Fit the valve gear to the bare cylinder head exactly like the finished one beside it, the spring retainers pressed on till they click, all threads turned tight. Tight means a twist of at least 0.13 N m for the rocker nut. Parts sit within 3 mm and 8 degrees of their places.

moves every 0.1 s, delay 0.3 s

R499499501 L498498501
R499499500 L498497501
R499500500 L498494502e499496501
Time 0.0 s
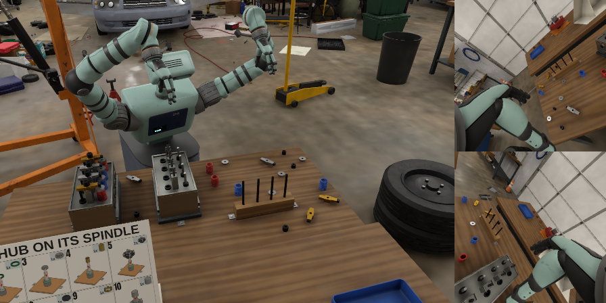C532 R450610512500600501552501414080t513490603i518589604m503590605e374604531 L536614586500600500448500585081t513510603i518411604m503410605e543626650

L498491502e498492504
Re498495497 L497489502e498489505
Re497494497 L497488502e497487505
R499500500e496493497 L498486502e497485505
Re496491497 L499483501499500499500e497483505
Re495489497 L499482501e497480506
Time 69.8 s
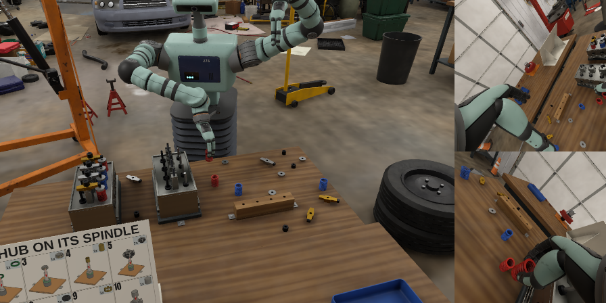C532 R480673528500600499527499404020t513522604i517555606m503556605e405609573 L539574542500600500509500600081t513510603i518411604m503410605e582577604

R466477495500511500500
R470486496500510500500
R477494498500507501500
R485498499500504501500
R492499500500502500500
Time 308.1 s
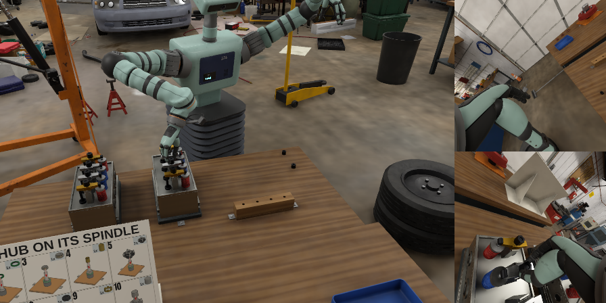C532 R452661495500600500440500420004t512528604i513551605m505537554e401596548 L602573613500600500443500582081t513510603i518411604m503410605e596577688

R499498501500517500500
R499498502500517500500
R499498502500518500500
R499498501500518500500t505520492i503481492
R499498502500517500500
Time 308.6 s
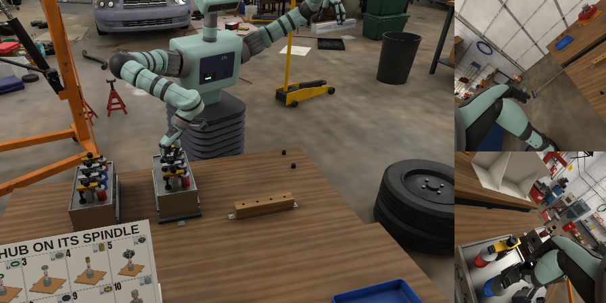C532 R452661495500600500417500444004t511527604i514551605m505538553e408595545 L602574612500600500443500582081t513510603i518411604m503410605e596577689

R499498502500517500500
R499498501500518500500
R499498501500518500500
R499498501500517500500t509519493i500481492
R499498501500516500500
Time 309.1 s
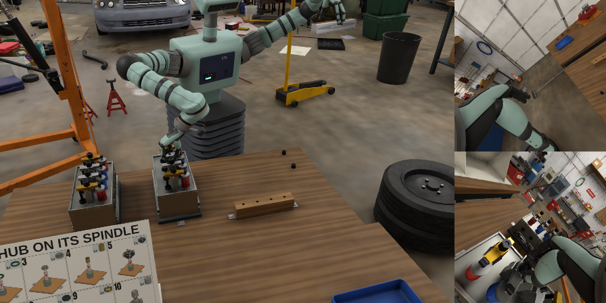C532 R452661495501600500403501475004t510528604i517551605m505538553e415596543 L602573613500600500443500582081t513510603i518411604m503410605e596577689

R499498501500510500500
Rt511520493
hold
Rt512520492i498481491
Rt510515495i497485494
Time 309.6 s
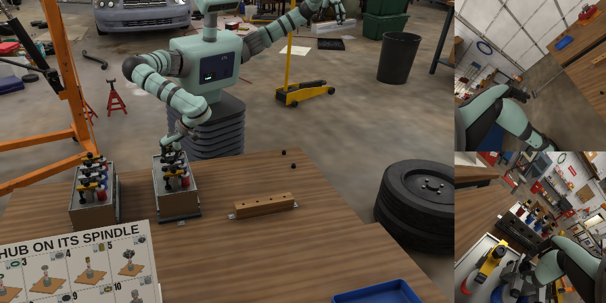C532 R452661495500600500400500501003t509528604i519549605m505538553e420597541 L602573613500600500443500582081t513510603i518411604m503410605e596577689

Rt503505499i499495498
Rt499500500i503500500
Rt499500500i503500500
Rt500499500i502501500
Rt500498500i501502500
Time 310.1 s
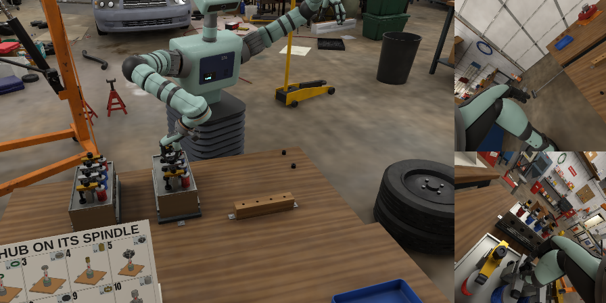C532 R452661495500600500400500500005t509527604i516551605m505538553e420597541 L602573612500600500443500582081t513510603i518411604m503410605e596577689

Rt502494500i500506500m500499503
Rt503494500i497507500m500500505
Rt503496500i497505500m500500505
Rt502498500i496502500m500500505
Rt502500500m500500504
Ri497500500m500499504
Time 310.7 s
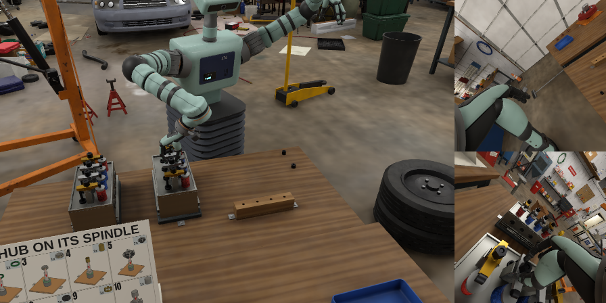C532 R452661495500600500400500501012t510521604i518557606m505537555e420597541 L602573613500600500443500582081t513510603i518411604m503410605e596577689

hold
hold
Rm500500501
hold
hold
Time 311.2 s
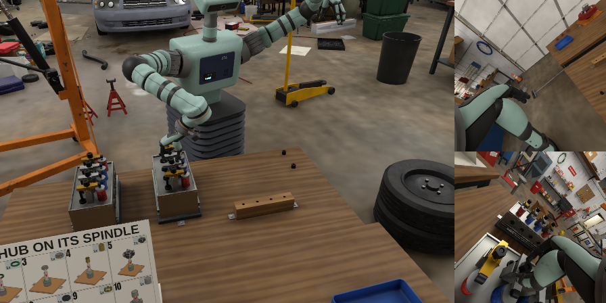C532 R452661495500600500400500501015t513520604i513559606m505536562e420597541 L602573613500600500443500582081t513510603i518411604m503410605e596577689

R499498501t500502500i500496499
R498498501500497500500t501508499i501490498m500500499
R498499501500482500500t500503499i500496499m500501500
R499499501499465500500t500500501i500501500m500500501
R499498501499458500500t499498501i499504501m500500501
R499498502500457500500
R500498502500456500500
R500498501500456500500
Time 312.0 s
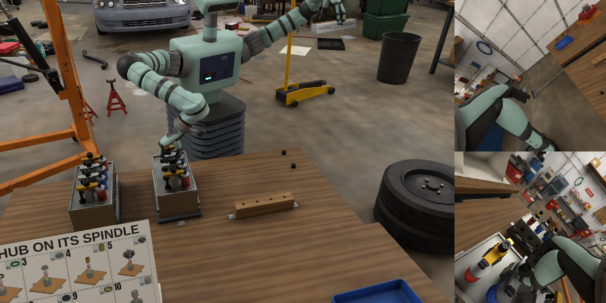C532 R451661495500600500406500465010t513523604i513555605m505537563e415596543 L602574612500600500443500582081t513510603i518411604m503410605e596577689

R500498500500457500500
R499499501500459499500
R499499501500468499500
R499498501500479499500
R499498501500489499500
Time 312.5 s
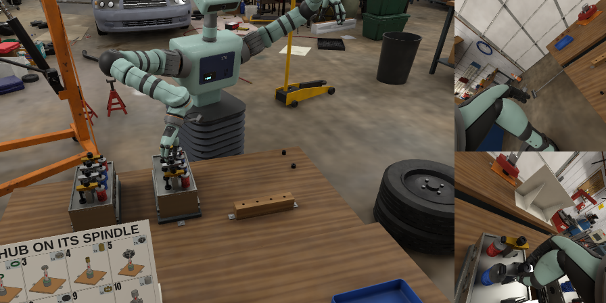C532 R451661495499600500463500407012t512522605i512556605m505537563e398595550 L602573613500600500443500582081t513510603i518411604m503410605e596577689

hold
R500498500500500500500
Rt500506499i500497500
Rt500508499i500494500
Ri501494500
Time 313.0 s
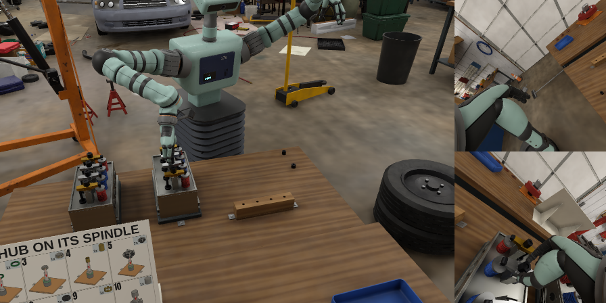C532 R451661495500600500490500400012t512522605i512556605m505537563e391596555 L602573613500600500443500582081t513510603i518411604m503410605e596577688

Rt501500500i501494500
Rt501503499i501496499
Rt501511497i502489496m500500498
Rt502520493i503483492m500500497
Rt502522492i503481492
Rm500500497
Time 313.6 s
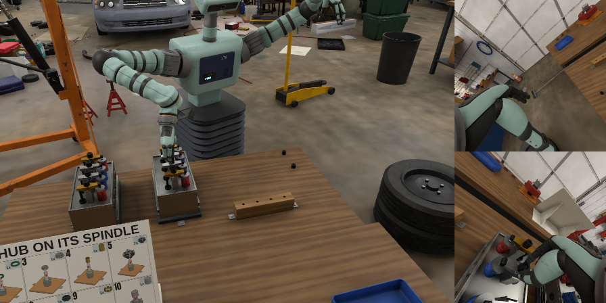C532 R451661495500600500490500401006t513525605i513552606m505537563e391596555 L602573613500600500443500582081t513510603i518411604m503410605e596577688

Rm500500497
hold
Rm500500497
hold
R500498501500501500500
R500498502500508500500m500500498
R501498502500515500500
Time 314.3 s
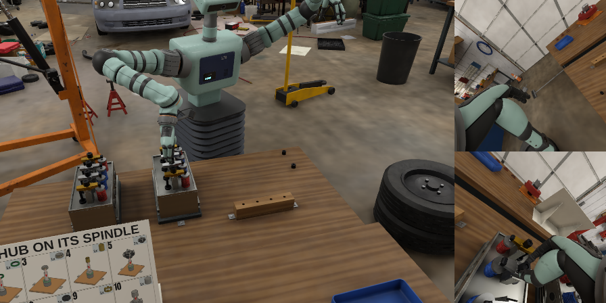C532 R451661495500600500490500401004t513527604i513551605m506537557e391596555 L602573613500600500443500582081t513510603i518411604m503410605e596577688

R501499502500517500500
R500498502500518500500m500501498
R500498502500519500500
R500498502500518500500
R499498502500518500500t508519493
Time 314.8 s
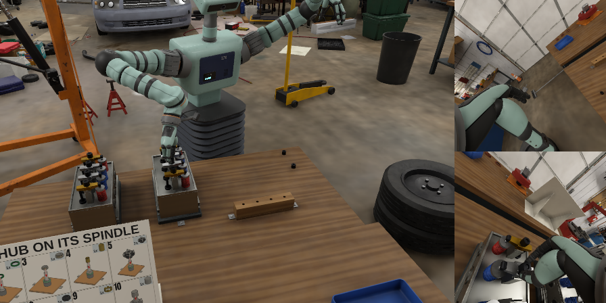C532 R452661495500600500469500405003t510528604i514551605m506537554e394596552 L602573612500600500443500582081t513510603i518411604m503410605e596577688

R499498502500519500500
R499498502500519501500
R499498502500517501500t511519493
R499498503500511500500
hold
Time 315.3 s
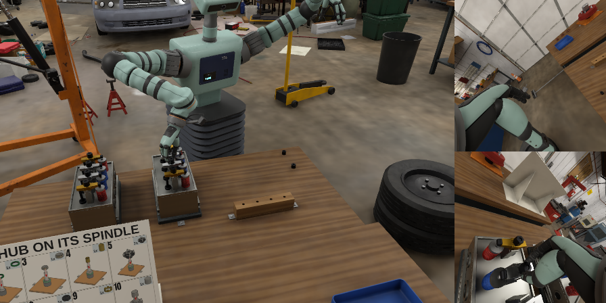C532 R452661495501600500438500422004t507528604i514551605m506538553e401596548 L602573612500600500443500582081t513510603i518411604m503410605e596577689

Rt513520493
hold
R500498502500500500500
hold
Rt514520492
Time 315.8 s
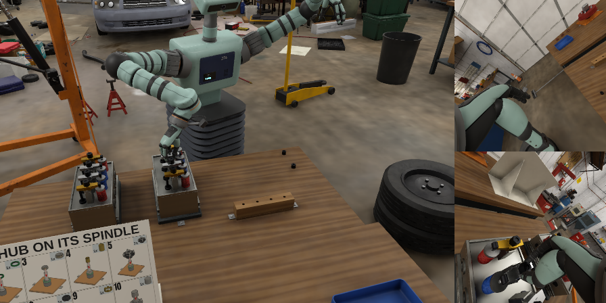C532 R452661495500600500429500430003t507528604i515551605m506538553e405596546 L602573612500600500443500582081t513510603i518411604m503410605e596577689

hold
R500498501500500500500
Rt516520492
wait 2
Rt514520492
Rt507510497i500491497
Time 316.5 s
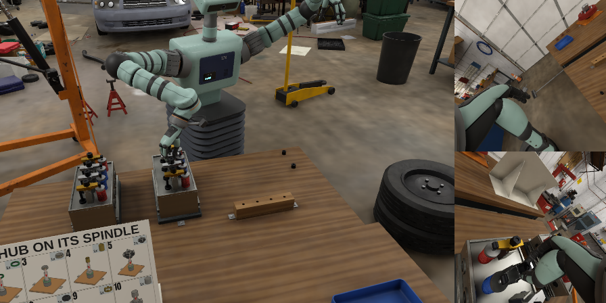C532 R452661495500600499429500429003t507528604i515551605m506538553e405596546 L602573613500600500443500582081t513510603i518411604m503410605e596577689

Rt499500500i500501500
Rt500499500
Rt501498500i500502500
Rt502498500i500502500
Rt501497500i500503500
Rt503494500i500506500m500499504
Rt504495500i499505499m500499506
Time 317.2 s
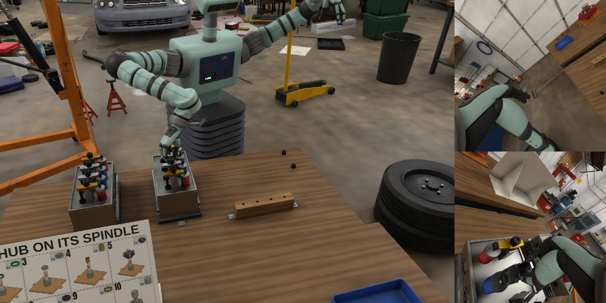C532 R452661495500600499429500430007t507526604i514553606m506538553e405596546 L602574612500600500443500582081t513510603i518411604m503410605e596577689

Ri499503500m500498506
Rt503499500m500500505
Ri499500500m500500504
hold
hold
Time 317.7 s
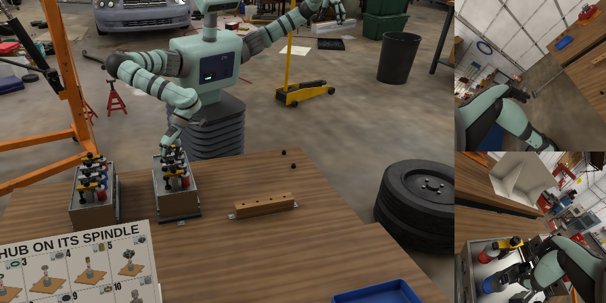C532 R452661495500600500429500430015t511520604i514559605m506536558e405596546 L602573613500600500443500582081t513510603i518411604m503410605e596577689

hold
R498499502t500502500i500498500
R497500503500497500500t500504500i500496500
R498500502501478500500t500501500i500499500
R499499501500460500500t500504499i500496499
R499498501499464500500t501511498i501489497m500500498
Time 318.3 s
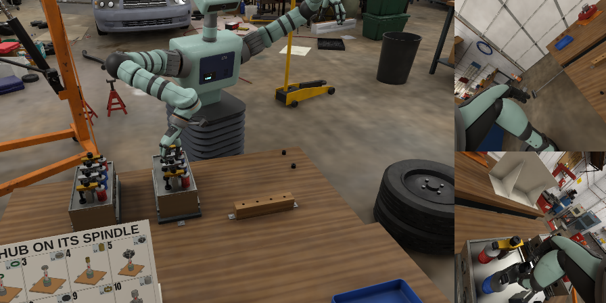C532 R452661495500600500429500430015t513520604i513559605m506536562e405596546 L602573613500600500443500582081t513510603i518411604m503410605e596577689

R499497501500476500500t500502500i500498500m499500500
R500498501500488500500t501506499i501493499m500500499
Rt500495501i500504501m500500501
Rt499495501i499505501m500500501
Rt500499500i499500500
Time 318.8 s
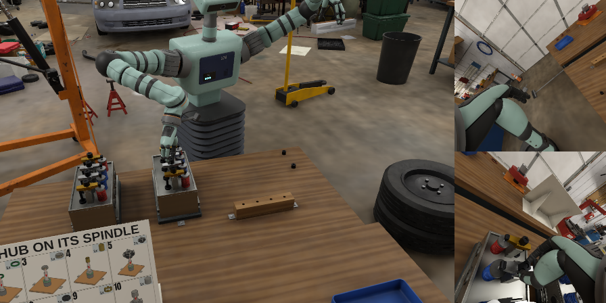C532 R451661495500600500472500404005t513526603i513553604m505536561e394596552 L602573613500600500443500582081t513510603i518411604m503410605e596577689

Rt500510498i501489497m500500499
Rt502518495i503481494m500500497
Rt500503501i500502501m500500501
Rt500503499i501496499m500500501
Rt501510496i502489496m500500499
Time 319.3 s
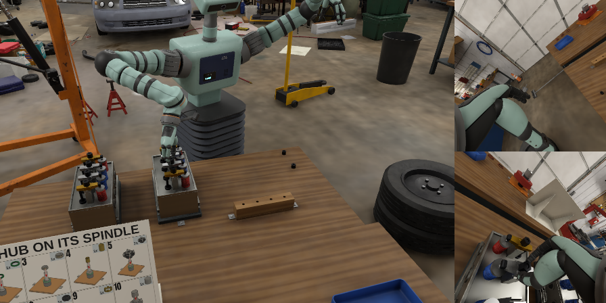C532 R451661495500600500475500403007t513525604i513553605m505536562e393596553 L602574612500600500443500582081t513510603i518411604m503410605e596577688

R499499501t502517493i503481492m500500497
Ri503482493
Ri503482493m500500497
Rt501517494
Rm500500497
R500498501500501500500
R500498501500507500500
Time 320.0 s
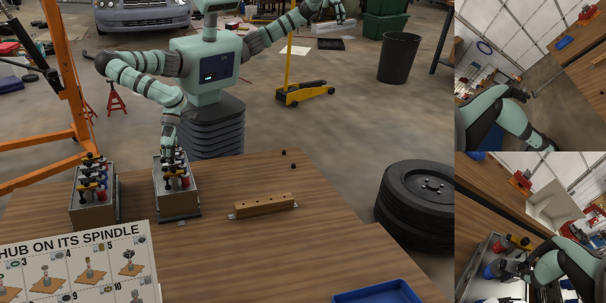C532 R451661495500600500475500403003t513528603i514552605m505536558e393596553 L602573612500600500443500582081t513510603i518411604m503410605e596577688

R499499502500514500500t502517494m500500498
R499499502500517500500
R500499502500517500500
R499498502500517500500m500501498
R499498502500518500500
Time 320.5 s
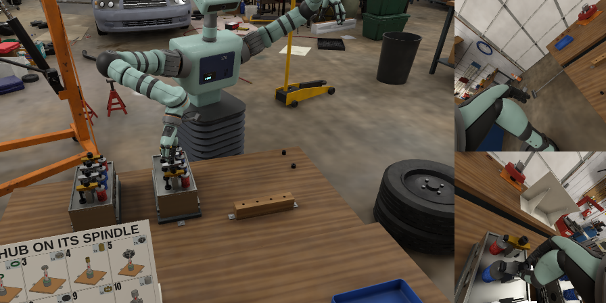C532 R451661495500600500461500408003t512528603i513552605m506536555e395596551 L602573612500600500443500582081t513510603i518411604m503410605e596577689

R499499502500518500500
R498499502500518500500t507517494i502483493
R498499502501518500500
R499499503501516500500t510517494
R499498503500510500500
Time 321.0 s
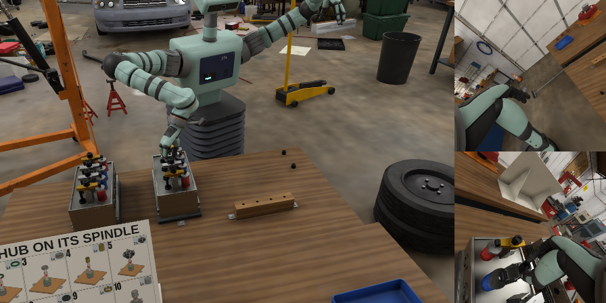C532 R452661495500600500434500425004t508528603i514551605m506537553e402596547 L602574612500600500443500582081t513510603i518411604m503410605e596577689

Rt508517494i503483494
hold
hold
R500499500
hold
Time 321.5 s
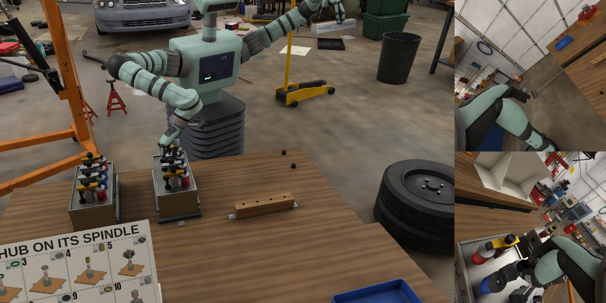C532 R451661496500600500421500439002t511529603i513550604m506537553e407597545 L602573613500600500443500582081t513510603i518411604m503410605e596577688

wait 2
Rt506515495i502486495
Rt503506498i501494498
Rt500499500i500501500
Rt500499500i500501500
Rt500498500i500501500
Rt501498500i500501500
Rt501496500i500504500
Rt502494501i500506500m500498503
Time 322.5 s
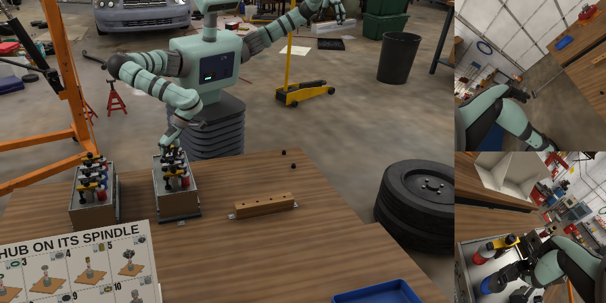C532 R451661496500600500421500439005t510527604i513552605m506537553e407597545 L602573613500600500443500582081t513510603i518411604m503410605e596577688

Rt502494501i500506500m500499506
Rt502497500i500503500m500500506
Rt501499500m500501506
Rm500501505
hold
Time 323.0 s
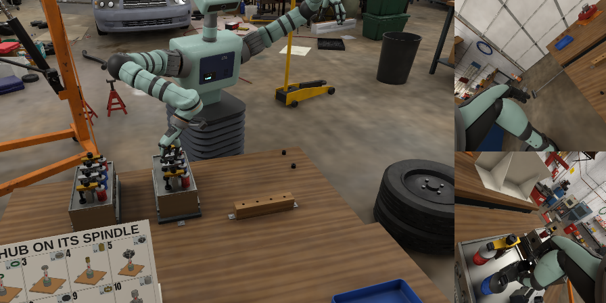C532 R451661496500600500421500439014t512521604i513558605m506536556e407597545 L602573613500600500443500582081t513510603i518411604m503410605e596577689

hold
R500489500
R502480500t500499500
R508480503500498500500
R514485507500495500500
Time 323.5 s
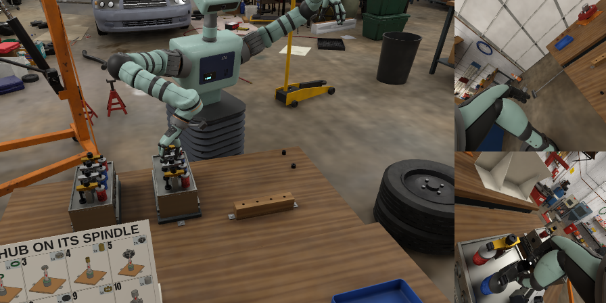C532 R451661496500600500421500439015t513520604i513559605m506537562e406597545 L602573613500600500443500582081t513510603i518411604m503410605e596577689

R525494512500491500500
R535502517500487500500
R541508520500485500500
R543511521500485500500
R543514521500484500500
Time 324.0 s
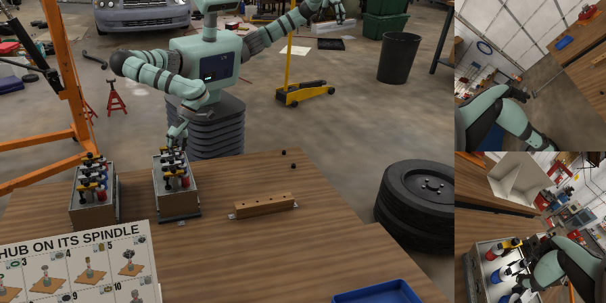C532 R460655499500600500427500431016t513519604i513559605m506537562e409593545 L602573613500600500443500582081t513510603i518411604m503410605e596577689

R543515521500484499500
R543515521500485499500
R543516521500485499500
R543516521500484499500
R543516521500484500500
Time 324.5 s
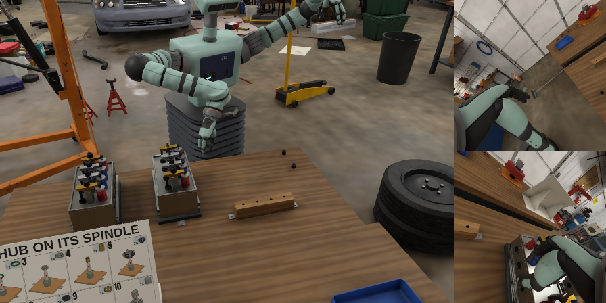C532 R484662510500600500451500413016t513519604i513559605m506537562e423596541 L602574613500600500443500582081t513510603i518411604m503410605e596577689

R542515520500484500500
R542515520500484499500
R543515521500485499500e534511503
R543515521500485499500e537509506
R542515520500484499500e534513507
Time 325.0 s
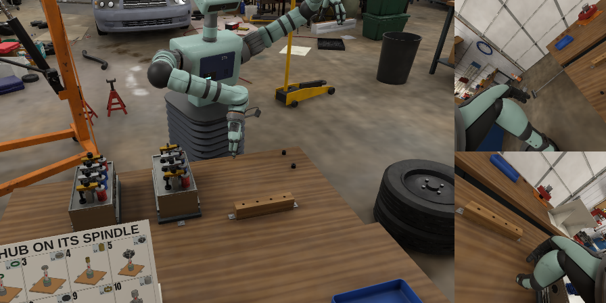C532 R508672521499600500479500402016t513519604i513559605m506537562e442602539 L603574613500600500443500582081t513510603i518411604m503410605e596577689

R542515520500484499500e532516508
R542516520500484499500e533512511
R542516520500484499500e535512514
R543515519500484499500
R542516519500485499500
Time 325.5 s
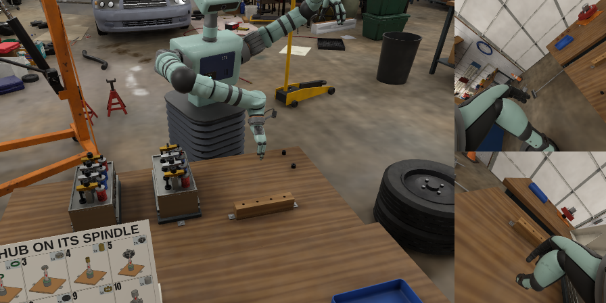C532 R533682532499600500509500400016t513519604i513559605m506537562e461608542 L603574613500600500443500582081t513510603i518411604m503410605e596577689

R540517519500485499500
R538516518500485499500
R533514515500488499500
R526511511500490499500
R517508507500493499500
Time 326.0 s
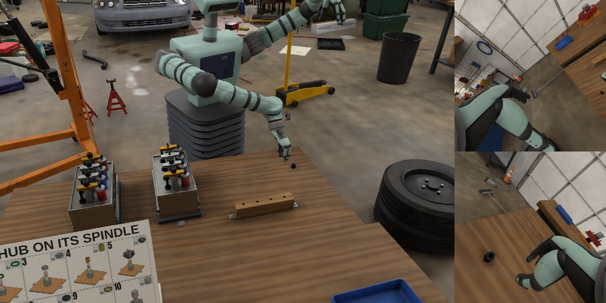C532 R557691543499600500538501407016t513519604i513559605m506537562e479616551 L603574613500600500443500582081t513510603i518411604m503410605e596577689

R509504504499496499500
R503501502
R500499500500499499500
hold
hold
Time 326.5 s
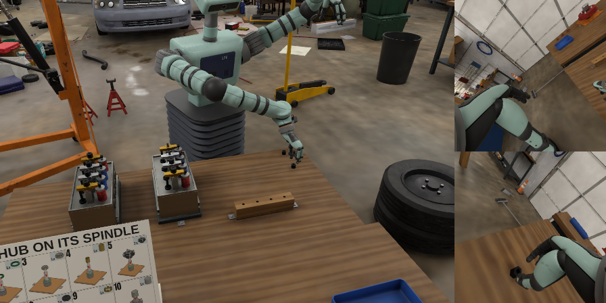C532 R568697548499600500550500414016t513519604i513559605m506537562e487624559 L603574613500600500443500582081t513510603i518411604m503410605e596577689

hold
hold
R498498500
R497498499
hold
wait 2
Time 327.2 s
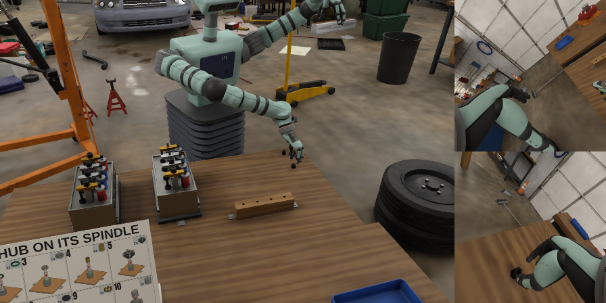C532 R568697548500600500551500414016t513519604i513559605m506537562e487624558 L603574613500600500443500582081t513510603i518411604m503410605e596577689

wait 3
R498506502500499500500
R498514504500498500500
R498514503
R498510501t500502500i500498500
R498505501t500505500i500496500
R498501501
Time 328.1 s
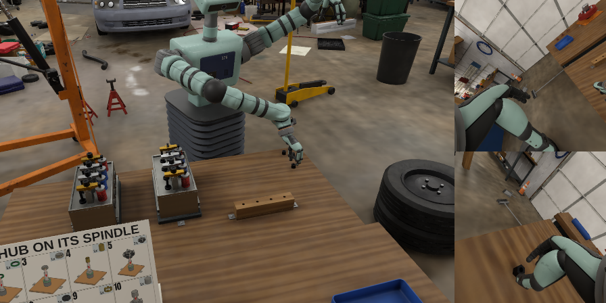C532 R568700549500600500552500415016t513519604i513559605m506537562e487626559 L603574613500600500443500582081t513510603i518411604m503410605e596577689

Rt500504500i500496500
Rt500504500i500496500
Ri500496500
Rt500503500i500496500
Rt500501499i500498499
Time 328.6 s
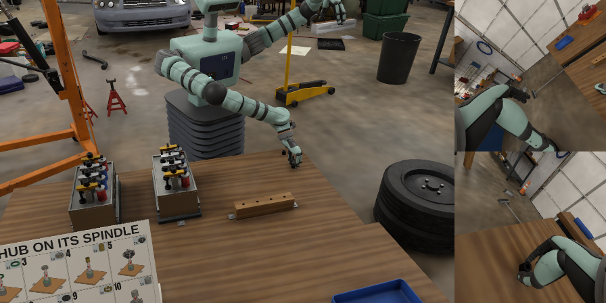C532 R568704549500600500552500415009t513524604i513555605m506537562e487628559 L603574613500600500443500582081t513510603i518411604m503410605e596577689

Rt501505498i501494498m500500499
Rt501510497i502491497m500500497
hold
Ri501491497m500500497
R499498500m500500497
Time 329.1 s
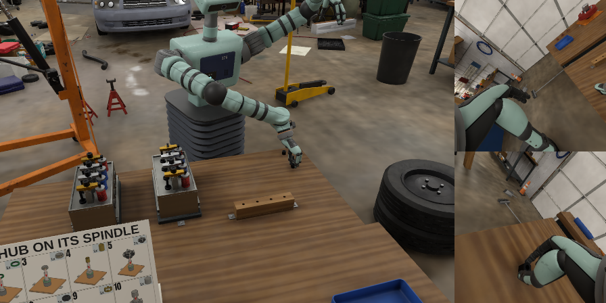C532 R568704549500600500552500415006t513525604i513552605m506537562e487628559 L603574613500600500443500582081t513510603i518411604m503410605e596577689

hold
R498497500m500500497
R496489500
R493480499
R482475494m500500498
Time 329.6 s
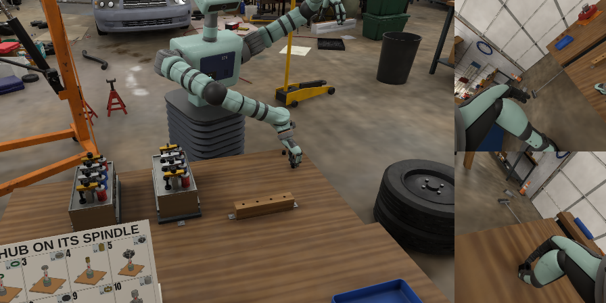C532 R568704549500600500552500415005t513526604i513551605m506537558e487628560 L603574613500600500443500582081t513510603i518411604m503410605e596577689

R469472490
R460473487
R455476485m500500498
R453478485
R452479485
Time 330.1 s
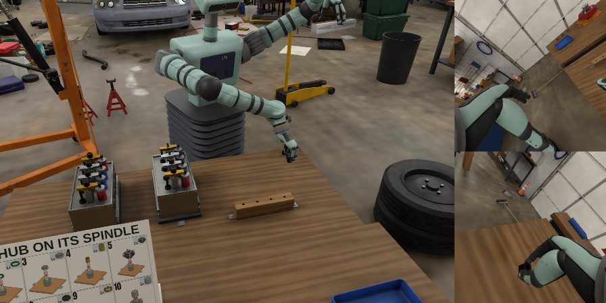C532 R560694546500600500552500415005t513526604i513551605m506537555e480619552 L603574613500600500443500582081t513510603i518411604m503410605e596577689

R452480484
R452482484500501501500
R452482484
R452481484
R451481484501501500500
